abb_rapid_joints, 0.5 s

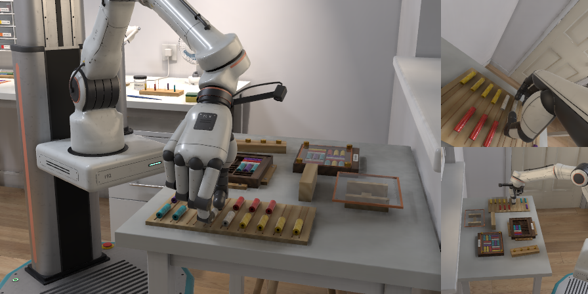R joints 9 30 87 -55 54 62, 733 -194 15, -1 0 -100, 49 -87 0, 20, tips 24 37 155, 24 95 157, 9 62 98, -14 57 88, -30 56 79. Torso joints 313. Base. Camera 1339 -787 377, -68 68 -27, 71 71 1
MoveAbsJ [8.6,30.2,86.8,-55.2,54.0,62.2], vmax, fine, tool0;
g_MoveTo 19.7;
Set_thumb [23.9,37.3,154.9];
Set_index [24.0,94.8,156.5];
Set_middle [9.2,61.9,98.5];
Set_ring [-14.2,57.3,88.0];
Set_little [-29.9,56.4,79.4];
Set_torso [313.1];
Set_base [0.0,0.0,0.0];

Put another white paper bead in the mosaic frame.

MoveAbsJ [8.8,21.0,95.2,-45.8,43.6,46.8], vmax, fine, tool0;
g_MoveTo 5.0;
Set_thumb [23.9,41.3,153.8];
Set_index [24.0,90.8,155.5];
Set_middle [9.2,63.1,93.0];
Set_ring [-14.0,60.1,82.6];
Set_little [-30.5,58.4,74.7];
